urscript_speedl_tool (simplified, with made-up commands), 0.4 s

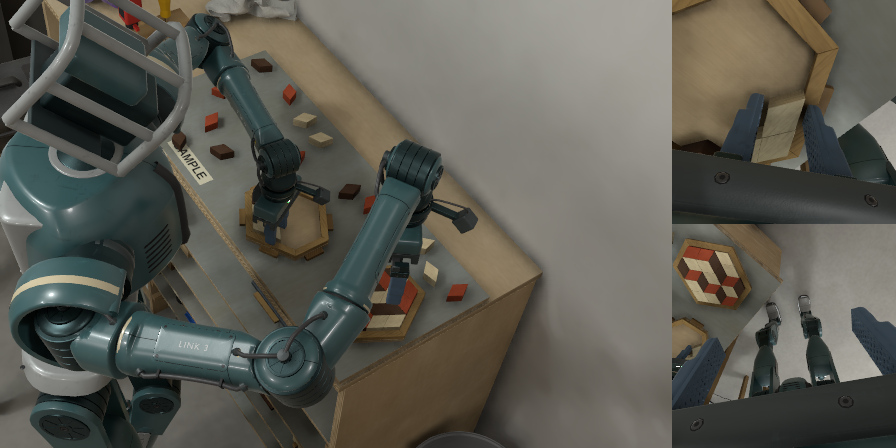R 179 1131 853, 0 100 0, -3 0 -100, 110. L 6 1483 1185, 0 100 2, -43 2 -90, 36. Base. Camera 1527, 6 77 63, 100 -8 0

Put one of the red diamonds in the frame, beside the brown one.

right: speedl(in_tool([0.000, 0.000, 0.000, 0.00, 0.00, 0.00]), a=5)
right: rq_move(0)
left: speedl(in_tool([0.000, 0.000, -0.012, 0.00, 0.00, 0.00]), a=5)
left: rq_move(177)
set_base([0.000, 0.000, 0.000])
